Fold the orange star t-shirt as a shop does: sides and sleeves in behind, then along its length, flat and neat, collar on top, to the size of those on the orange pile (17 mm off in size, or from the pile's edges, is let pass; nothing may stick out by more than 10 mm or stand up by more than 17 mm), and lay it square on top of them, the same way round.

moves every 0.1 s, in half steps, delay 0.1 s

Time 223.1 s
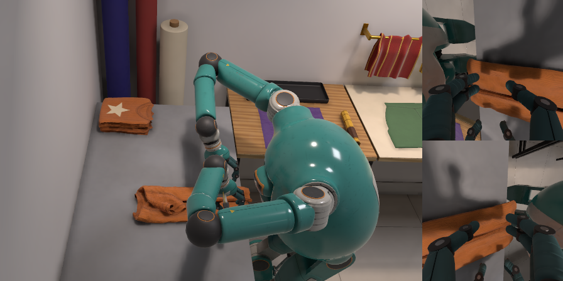C541 R541809551536593490593464505046t500468646i512531647m488531647e524740629 L543810518530594516405531495046t500532646i512469646m488469647e518741434

R447462496497502510500 L449462489500500506500
R437476493497500510500 L438476489502500507500
R425492492498500508500 L426490490502500507500
R419500492498500506500 L420500488500500506500
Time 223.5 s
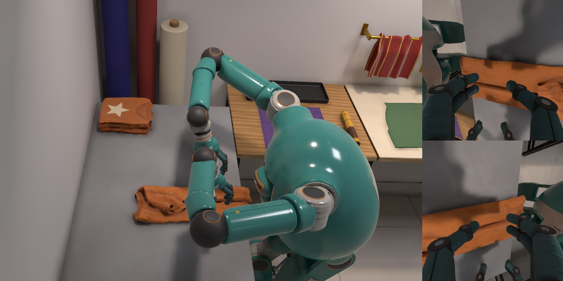C541 R528801550530595487596471505047t500468646i512532647m488532647e525735629 L531802515525595518404526495047t500533646i512468646m488468647e521737430

R417500491498502508500e488502484 L418500487500500506500e501498498
R419500492497502510500e486502483 L420500488502498507500e502496501
R421500492497500510500e487504481 L419498490502498507500
R419500490498500508500e484504476 L417498489502500507500
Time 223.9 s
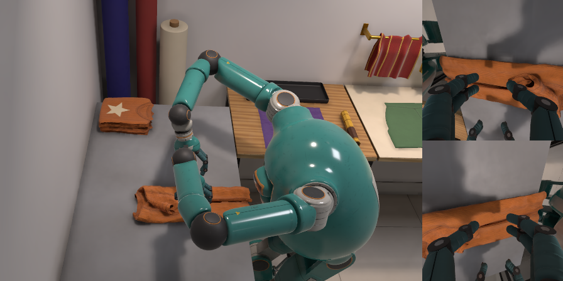C541 R510801548525596485597476505047t500468646i512532647m488532647e522737626 L513802513521596519403522495047t500533646i512468646m488468647e521737430

R419500492498500508500e483506474 L417500489500500508500
R419500492497500510500e485504474 L420500488500500508500
R419500492497500510500 L422498489502500507500
R419498490497502510500 L420498488502500507500
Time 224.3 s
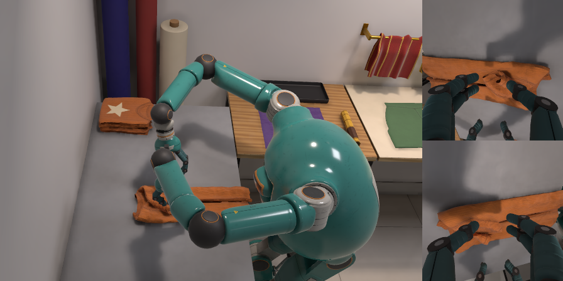C541 R492801546519597483598481506047t500468646i512532647m488532647e518738620 L495802511516597519402517495047t500533646i512468646m488468647e520739432

R421502491498502508500 L420500488502498507500
R419500492498500508500 L417498489501498509500
R425500494498500508500e486504464 L426498490500500508500
R453500496 L454500494
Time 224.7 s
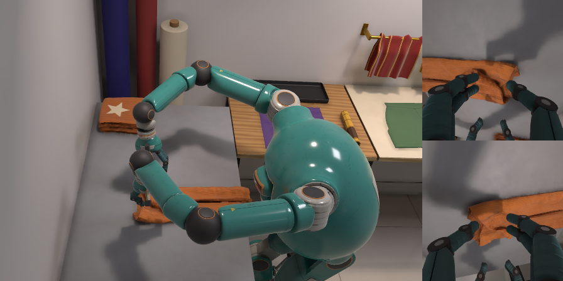C541 R474800544514597481599487506047t500468646i512532647m488532647e514741612 L477801508511597521401513495047t500533646i512468646m488468647e518740437

R486498498499500504500
hold
hold
R496516499501502496500t500504500i500496500m500496500 L496514501501500496500t500496500i500504500m500504500
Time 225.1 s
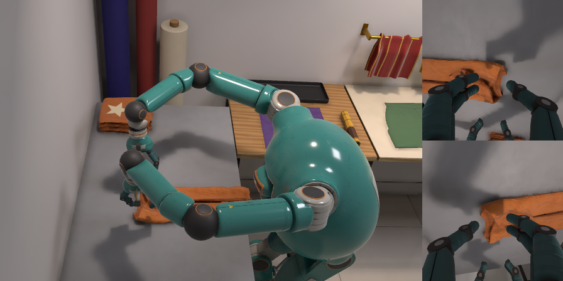C541 R468800543511597480599490506047t500468646i512532647m488532647e513740609 L471801507509597521401511495047t500533646i512468646m488468647e516741440

R494530498500502492500t500506499i500495499m500495499 L491530503500500492500t500493498m500505499
R494536498501500490500t500503500i500497500m500497500 L491538503501500490500t500497500i500502500m500503500
R494534498500500492500t500507499i500494499m500495499 L491534503500500492500t500493498i500505499m500505499
R497534497500500492500t500499500i500499500m500499500 L493534504500500492500t500501500i500501500m500500501
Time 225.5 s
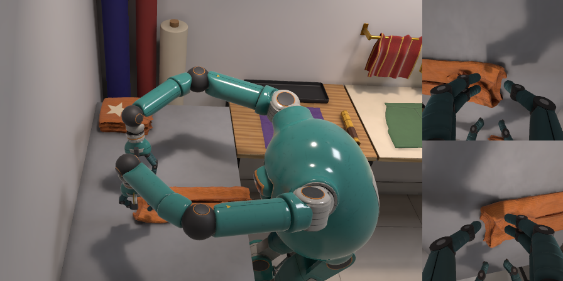C541 R467805543516597480599485505039t500472645i512528646m488528646e511744606 L470806508514597522401515495039t500528645i512471646m488472646e515745443

R496534499500500492500i500501500 L491534503500500492500m500499500
R494532498501500490500 L491534503500498492500t500503501
R494532498500500492500m500501500 L493534502500498492500
R498526499499500496500 L496526501500500494500
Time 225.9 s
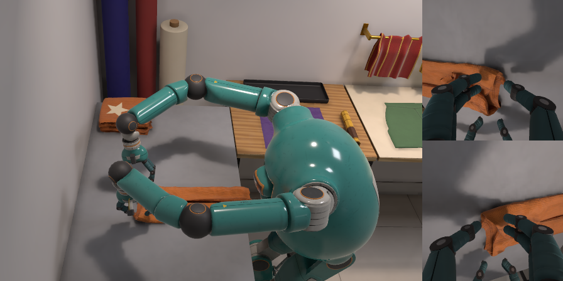C541 R466812543523595481597478505038t500472645i512527646m488527646e510749602 L468814509520595522403522495039t500528645i512473646m488472646e514750448

R500516500 L498518501
R500514500 L500514500
R502514501 L502514501
R502514501 L502514501
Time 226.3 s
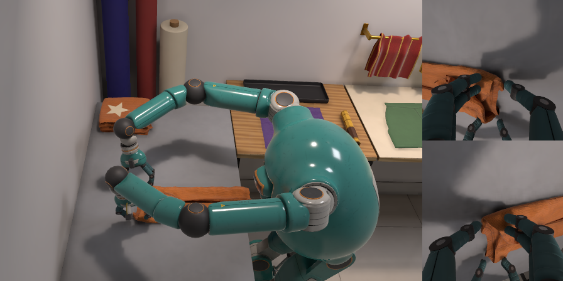C541 R466817543524595480597476505039t500471645i512528646m488527646e509752600 L467819509523595522403525495039t500529645i512473646m488472646e513753451

R502514501 L502514501
R502514501e499500498 L502514501
R501512498 L500512500
R501508498
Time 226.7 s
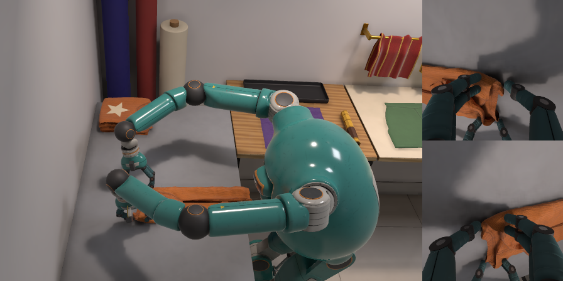C541 R466820543525595480597476505039t500471645i512528646m488527646e510754600 L468822509523595522403525495039t500529645i512473646m488472646e513755451

L501504498
hold
Rt500499501 L500504500500500500500
hold
Rt500503501i500496500m500497500 Lt500497500i500503500m500504500
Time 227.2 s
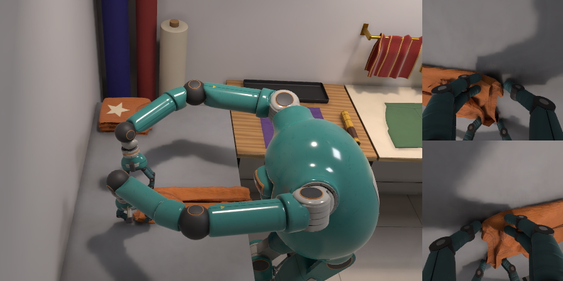C541 R466820543524595480597477505039t500472645i512528646m488527646e510753600 L468822509522595522403524495039t500528645i512473646m488472646e513755451

Rt500504500i500495500m500496500 L504504499t500496500i500504500
R506506500t500505500 L506504500i500504500m500504500
R508506500t500505500i500495500m500496500 L506504502t500496500i500504500m500504500
R508506500i500495500m500496500 L506504502t500496500i500504500m500504500
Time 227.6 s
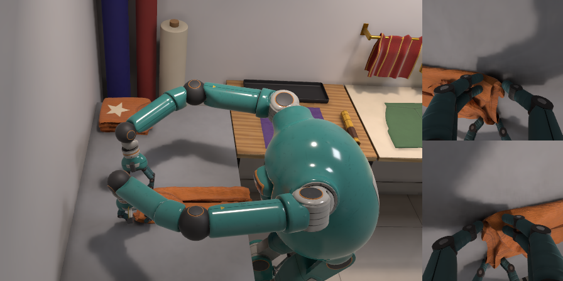C541 R467821542524595480597477505031t500476645i512523646m488524646e510753601 L468822509522595522403524495031t500525645i512476646m488476646e514755450

R508504500t500504500m500496500 L508504502i500504500m500504500
R508504500t500504500i500495500m500496500 L508502500t500497500i500504500m500504500
R506504500t500504500i500495500m500496500 L506502500t500497501i500504501m500504501
R506504500t500504500m500496500 L506504502i500504500m500504500
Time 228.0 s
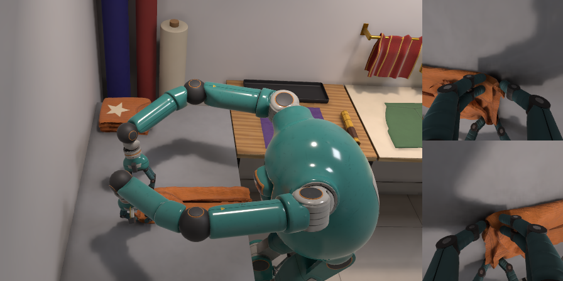C541 R468821542524595480597477505020t500481645i512518646m488519646e510753602 L470823509522595522403524495022t500520645i512481646m488481646e514755449

R506504500i500495500m500496500 L506504502t500496501i500505500m500505500
R506504500t500503500i500495500m500496500 L508504502t500496500i500506500m500505500
R508504500t500503501i500495500m500496500 L508504502t500495500i500505500m500505500
Rt500503501i500495500m500496500 L506504502t500495500i500505500m500505500
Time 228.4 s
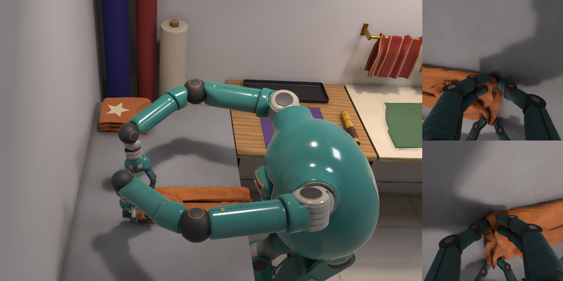C541 R469821542524595480597477505012t500485645i512513647m488515646e510754602 L471823510522595522403524495012t500516645i512486647m488486647e514755448

R504504501t500504501i500495500m500496501 Lt500496500i500506500m500505500
Rt500505500i500494499m500496500 Lt500496500i500506500m500505500
Rt500505500i500494499m500495500 Lt500495500i500506500m500506500
Rt500505500i500494500m500494500 Li500507499m500506499
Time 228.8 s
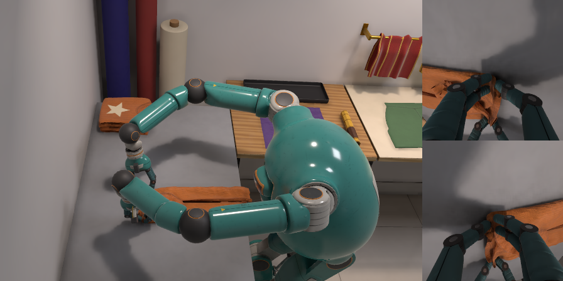C541 R470821542524595480597477505004t500489646i512509647m488511647e510753603 L471823510522595522403524495003t500512646i512491648m488491647e514755448

R502504501t500506500i500494500m500494500 Lt500494500i500508499m500507499
Rt500501499i500493499m500493499 Lt500499499m500507499
Ri500497499m500492499 Li500504498m500507499
Rt500509497i500492497m500493497 Lt500490496i500509496m500507497
Rt500522490i500484492m500485492 Lt500477490i500518491m500515492
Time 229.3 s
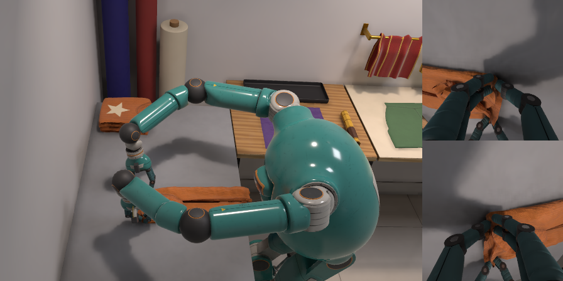C541 R470821542524595480597476505001t500488646i512506648m488507648e510753603 L472823510523595522403524495000t500512646i512494648m488495648e514755448

Rt500532481i500475486m500477486 Lt500468481i500526486m500523486
Rt500534478i500472484m500473484 Lt500467479i500528484m500525485
Li500527484m500525485
Lt500469479
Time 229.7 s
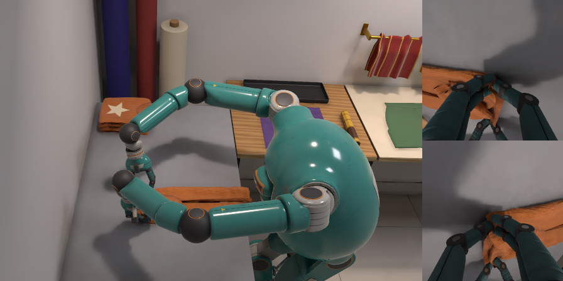C541 R470821542524595480597476505000t500492646i512505647m488506647e510754603 L472823510523595522403524495000t500508645i512495647m488495647e514755448

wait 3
R502494501500500506500 L501490498500500508500
R504484501500500515500 L504480499499500516500
R506476502499500518500 L506472500499500518500t500471481i500525485m500523486
R508472502498500520500t500527484i500478488m500479489 L508472500499500518500t500476486i500521489m500519490
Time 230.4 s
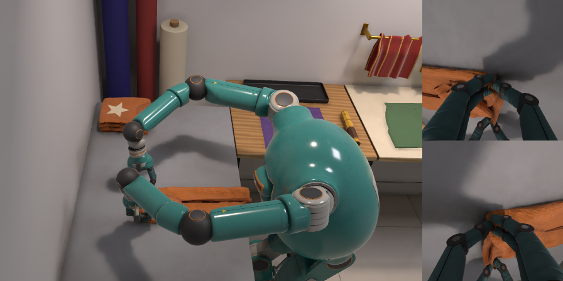C541 R471819542518596480598483505000t500492646i512504647m488505647e511752606 L472820510515596521402517495000t500508645i512495647m488495647e515753444

R510468501499500523500t500521488i500483491m500484492 L511470499499500523500t500482491i500516492m500514493
R516466501499500525500t500516492i500487494m500488494e517462539 L516468501500500527500t500484492i500514493m500512494
R520466502498500527500e521458540 L520466502500500527500
R520466502498500527500e522466538 L522464503499500525500
